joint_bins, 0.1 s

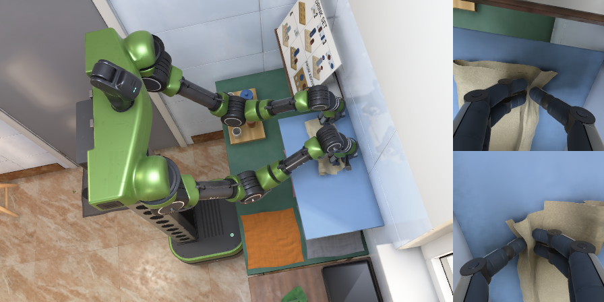R joints -12 34 85 -10 -81 -167, 696 -105 365, -1 0 -100, -100 5 1, 9, tips 0 -12 143, 12 13 145, -12 14 145. L joints -16 37 82 -12 -81 -163, 700 66 365, -2 0 -100, 100 5 -2, 2, tips 0 10 143, 12 -10 144, -12 -10 144. Torso joints 759. Base. Camera 350 -612 1825, -6 40 -91, 98 -16 -13

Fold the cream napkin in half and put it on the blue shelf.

128 128 128 128 128 128 40 128 127 128 128 129 128 128 129 128 128 128 128 128 128 128 39 128 130 128 128 126 128 128 127 128 128 128 128 128
